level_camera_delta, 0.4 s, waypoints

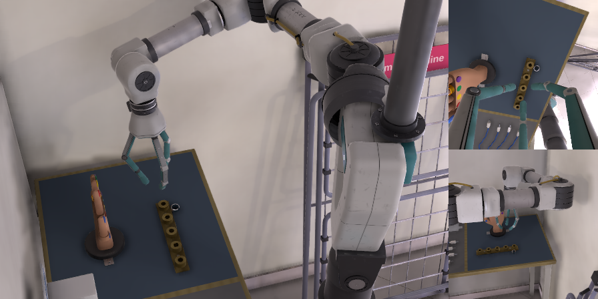R -160 1206 1202, 8 99 -11, 100 -8 2, 38, tips 0 -25 200, 22 13 199, -22 13 200. Base. Camera 1357, 0 68 73, 100 0 0

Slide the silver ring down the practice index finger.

R527551526501432510501t500499500i500501500m500500500 B500500500
